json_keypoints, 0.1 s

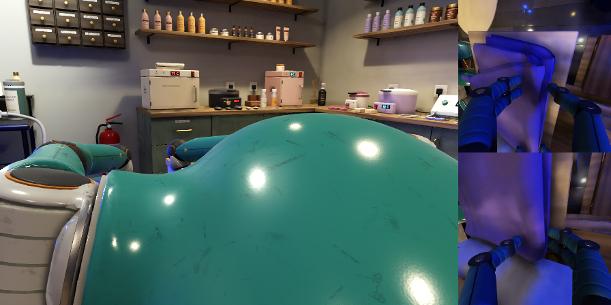R 593 -85 687, -45 -1 -89, 89 2 -45, 40, tips 0 -29 146, 12 28 147, -12 28 147. L 587 93 686, -45 -1 -89, 89 2 -45, 40, tips 0 29 145, 12 -28 147, -12 -28 147. Base. Camera -178 204 1102, 86 -45 -22, -46 -89 1
{"right": {"points": [647.5, -84.0, 793.9, 566.4, -86.1, 700.4, 620.1, -84.8, 673.2], "thumb": [0.0, -29.2, 145.5], "index": [11.5, 28.1, 146.8], "middle": [-11.5, 28.0, 146.7]}, "left": {"points": [641.9, 93.9, 793.1, 614.2, 93.4, 672.5, 560.6, 92.0, 699.9], "thumb": [0.0, 29.5, 145.5], "index": [11.5, -27.9, 146.7], "middle": [-11.5, -27.9, 146.7]}, "base": [0.0, 0.0, 0.000]}

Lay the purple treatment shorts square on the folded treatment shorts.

{"right": {"points": [648.8, -84.1, 796.8, 566.6, -85.8, 703.2, 626.5, -84.3, 674.3], "thumb": [0.0, -32.4, 145.5], "index": [11.5, 31.0, 146.7], "middle": [-11.5, 32.0, 146.7]}, "left": {"points": [642.4, 93.9, 796.5, 620.9, 93.9, 673.8, 560.7, 92.3, 702.4], "thumb": [0.0, 32.3, 145.5], "index": [11.5, -31.9, 146.7], "middle": [-11.5, -31.9, 146.7]}, "base": [-0.1, 0.0, 0.000]}
